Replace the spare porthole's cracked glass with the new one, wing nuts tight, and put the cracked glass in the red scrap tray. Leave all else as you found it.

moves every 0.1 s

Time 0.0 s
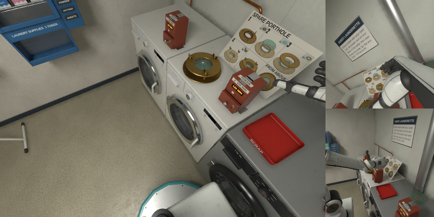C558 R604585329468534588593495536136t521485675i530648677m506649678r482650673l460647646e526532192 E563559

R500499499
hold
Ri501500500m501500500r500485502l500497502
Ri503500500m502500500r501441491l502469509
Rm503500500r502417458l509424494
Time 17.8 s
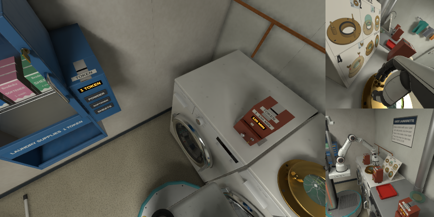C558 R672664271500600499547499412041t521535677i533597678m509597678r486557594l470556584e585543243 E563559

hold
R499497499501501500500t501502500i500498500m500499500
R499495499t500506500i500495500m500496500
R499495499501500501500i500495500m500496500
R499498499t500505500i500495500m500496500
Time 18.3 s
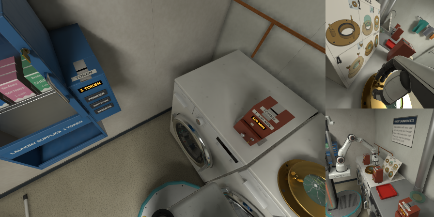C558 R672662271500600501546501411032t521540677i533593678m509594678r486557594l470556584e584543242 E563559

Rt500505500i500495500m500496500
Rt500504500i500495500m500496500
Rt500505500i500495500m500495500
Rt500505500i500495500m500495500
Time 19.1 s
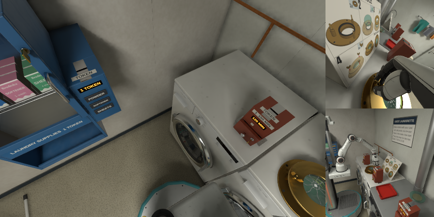C558 R672662271499600501547501411011t521550677i534581679m509583678r486557594l470556584e584543242 E563559

Rt500504498i499497498m500499499
Rt501510497i499494498m500498498r500500497l501500498
Rt501512497m500497498r500500496l501501496
Rr500500496
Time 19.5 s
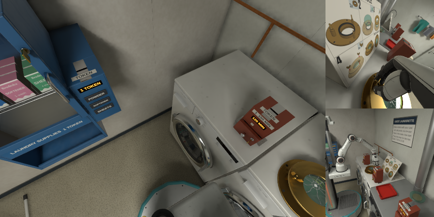C558 R672662271499600501547501411010t522551676i534581678m509583678r486557591l470556582e584543242 E563559

Rr500500496l501501496
Ri498494498r500500496l501501497
R500499499500499500500r500501496l500501497
R500499499500493500500m500496498r500501496l500501497
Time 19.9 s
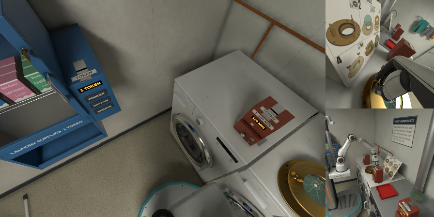C558 R672662271499600501547501412009t522551676i534581679m509583678r486557586l470557578e584543242 E563559

R499498499500487499500
R499496499500485499500i499493498r500501496l500501497
R499494499500486500500t501512497m500495498l500501497
R500491499500490500500t501513496i499492497r499501497l500501497
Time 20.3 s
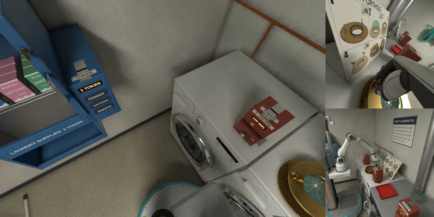C558 R672661271499600500564501423009t521551677i534581679m509583678r486558582l469559574e580539239 E563559

R499488500501493499500t501514496i498492497m500494498r499502498
R498484510501493498500m499494497
R495481521501491497500r500502499
R493483536503486494500
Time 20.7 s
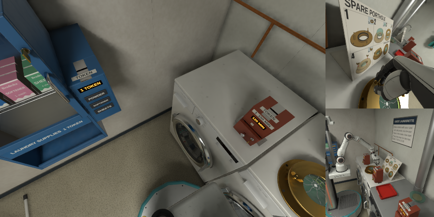C558 R671655276502600501573500432009t521552677i534580678m508582677r486560580l469559572e576537237 E563559

R491488545505482490500
R490494549506478487500
R489498550506476486500
R489502550505474486500
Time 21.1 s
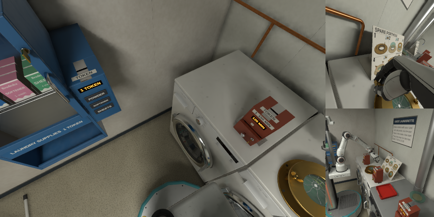C558 R669652297517598511590489457009t521552677i534580678m508582677r486561579l469559572e569534236 E563559

R490505552504472487500
R490508551502472491500
R491509552499472494500
R493509552495472497500
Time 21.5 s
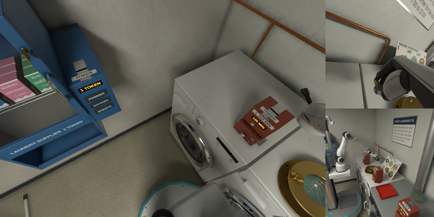C558 R665655320523595520597477497008t521552677i534580678m508582677r486561579l469559572e569536241 E563559

R494509550492473500500t503514496
R496508541492478503500
R497506533494483504500
R498504527495486504500
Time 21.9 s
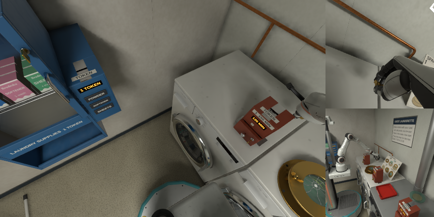C558 R662660338514598515593482531008t521552677i534580678m508582677r486561579l469559572e574541248 E563559

R499505527494486504500
R499506526495487503500
R499507526495488504500
R498508526495489504500
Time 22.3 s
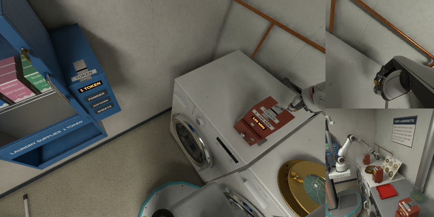C558 R661663350506600507586491550008t521552677i534580678m508582677r486561579l469559572e579546254 E563559

R498512528495488504500
R497521531496487504500
R497525529497488503500
R498521517499493502500
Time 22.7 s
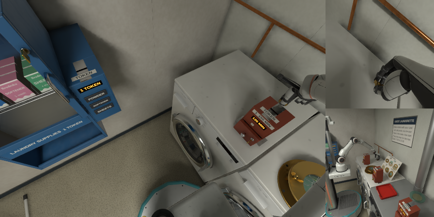C558 R659672362500600499576501565008t521552677i534580678m508582677r486561579l469559572e585556264 E563559

R499512506501497500500
R500506499
R500504498501500500500
hold
